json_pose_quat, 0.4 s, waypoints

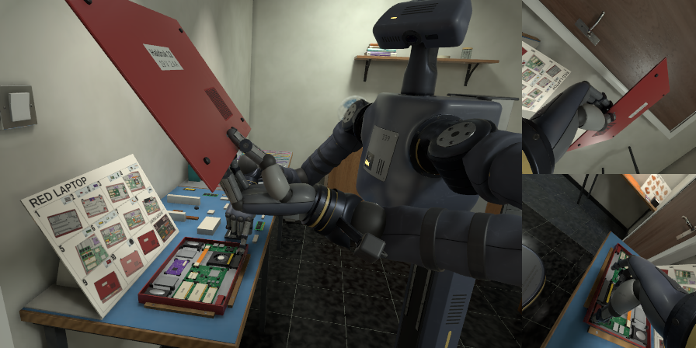R 428 -95 76, 0 0 -100, 26 97 0, 69, tips 15 -10 123, 15 104 124, 6 43 74, -10 40 66, -21 39 60. L 482 321 443, 49 -14 86, -87 3 50, 0, tips 15 -41 124, 21 -53 125, 4 -51 125, -12 -49 118, -28 -53 108. Base. Camera 486 723 522, -11 -95 -29, -99 10 4
{"right": {"position": [0.428, -0.095, 0.076], "rotation": [0.002, -0.129, -0.992, -0.002], "gripper": 0.069, "thumb": [0.015, -0.010, 0.123], "index": [0.015, 0.104, 0.124], "middle": [0.006, 0.043, 0.074], "ring": [-0.010, 0.040, 0.066], "little": [-0.021, 0.039, 0.060]}, "left": {"position": [0.482, 0.321, 0.443], "rotation": [0.703, 0.226, 0.138, 0.660], "gripper": 0.000, "thumb": [0.015, -0.041, 0.124], "index": [0.021, -0.053, 0.125], "middle": [0.004, -0.051, 0.125], "ring": [-0.012, -0.049, 0.118], "little": [-0.028, -0.053, 0.108]}, "base": [0.000, 0.000, 0.000]}

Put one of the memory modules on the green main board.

{"right": {"position": [0.430, -0.103, 0.078], "rotation": [0.002, -0.151, -0.989, -0.002], "gripper": 0.067, "thumb": [0.015, -0.008, 0.124], "index": [0.015, 0.102, 0.124]}, "left": {"position": [0.482, 0.321, 0.444], "thumb": [0.018, -0.079, 0.101], "index": [0.019, -0.030, 0.112], "middle": [0.005, -0.041, 0.120], "ring": [-0.011, -0.046, 0.116]}}
